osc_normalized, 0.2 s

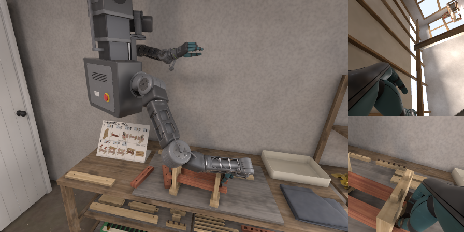R 309 -548 169, -15 31 -94, 92 40 -2, 0, tips 15 35 124, 17 54 126, 7 45 62, -10 43 56. L 391 -264 851, 69 -72 0, 64 61 -47, 22, tips 16 -21 124, 15 -72 125, 7 -43 74, -10 -40 66. Base. Camera -510 -867 842, 71 62 -34, 67 -75 4

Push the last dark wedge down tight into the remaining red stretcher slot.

[0.001, 0.004, -0.012, -0.012, -0.004, 0.007, 0.99, 0.000, 0.000, 0.000, 0.000, 0.000, 0.000, 0.000, 0.000, 0.000, 0.000, 0.000, 0.000, 0.000, 0.000, 0.000, 0.000, 0.000, 0.000, 0.55, 0.000, 0.000, 0.000, 0.000, 0.000, 0.000, 0.000, 0.000, 0.000, 0.000, 0.000, 0.000, 0.000, 0.000, 0.000]
